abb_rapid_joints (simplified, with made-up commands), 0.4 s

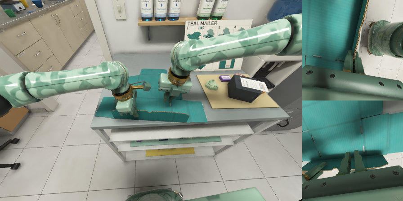R joints 124 36 -115 114 119 -75 104, 487 -125 96, 8 12 -99, -16 -98 -14, 11. L joints 97 24 -91 105 116 -90 5, 461 19 52, -5 -21 -98, -98 20 1, 3. Torso joints 225. Base. Head -8 50. Camera 193 -10 454, 64 -9 -77, -14 -99 0
T_ROB_R: MoveAbsJ [123.8,36.2,-115.1,113.5,119.1,-75.4,103.6], v10, fine, tool0;
T_ROB_R: g_MoveTo 11.2;
T_ROB_L: MoveAbsJ [97.2,24.1,-91.5,104.7,115.6,-90.5,5.4], v10, fine, tool0;
T_ROB_L: g_MoveTo 2.7;
Set_torso [225.4];
Set_base [0.0,0.0,0.0];
Set_head [-8.0,49.9];

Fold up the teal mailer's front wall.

T_ROB_R: MoveAbsJ [125.0,46.2,-113.8,124.9,113.1,-72.4,102.6], v150, fine, tool0;
T_ROB_R: g_MoveTo 0.4;
T_ROB_L: MoveAbsJ [97.9,22.2,-92.6,105.1,113.9,-88.8,13.4], v40, fine, tool0;
T_ROB_L: g_MoveTo 0.3;
Set_head [-7.9,49.9];
